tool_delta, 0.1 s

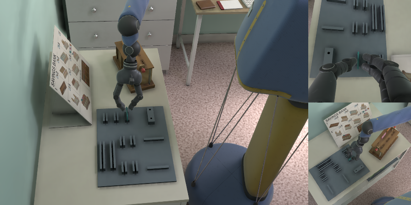R -51 1218 1128, -5 91 -40, -99 -9 -8, 14, tips 0 -19 177, 15 17 178, -15 17 178. Camera 2110, 4 73 69, 100 -6 0

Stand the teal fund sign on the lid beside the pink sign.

R502499502500499499500t500500500i500500500m500500500
